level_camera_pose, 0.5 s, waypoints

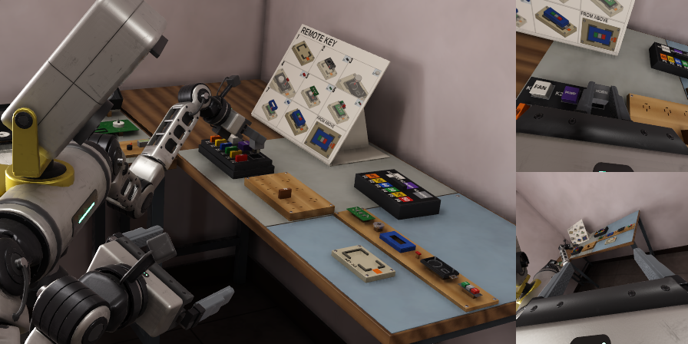R -51 504 928, 50 15 85, 77 37 -52, 110. L 48 708 1977, 73 56 40, 48 0 -88, 27. Base. Camera 792, 3 37 93, 100 -7 0
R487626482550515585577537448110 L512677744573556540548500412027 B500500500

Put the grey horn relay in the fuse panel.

L512680744573556540548500412000
